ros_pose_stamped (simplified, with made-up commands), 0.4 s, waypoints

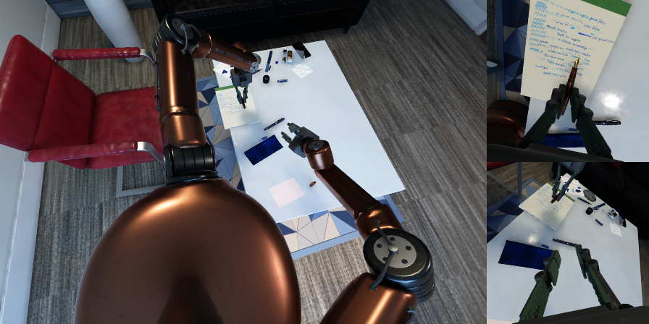R 476 448 667, 1 74 -67, 66 50 56, 34. L 346 755 537, 2 -11 -99, 100 3 1, 13. Camera 167 54 1449, 10 35 -93, 97 -24 1
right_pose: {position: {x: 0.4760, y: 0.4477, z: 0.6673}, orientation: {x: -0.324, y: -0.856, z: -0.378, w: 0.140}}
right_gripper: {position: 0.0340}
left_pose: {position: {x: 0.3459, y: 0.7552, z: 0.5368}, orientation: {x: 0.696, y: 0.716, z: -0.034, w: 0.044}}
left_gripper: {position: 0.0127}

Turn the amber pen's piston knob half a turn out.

right_pose: {position: {x: 0.4755, y: 0.4481, z: 0.6676}, orientation: {x: -0.322, y: -0.856, z: -0.381, w: 0.138}}
left_pose: {position: {x: 0.3276, y: 0.7844, z: 0.4708}, orientation: {x: 0.698, y: 0.716, z: -0.005, w: 0.003}}
left_gripper: {position: 0.0003}
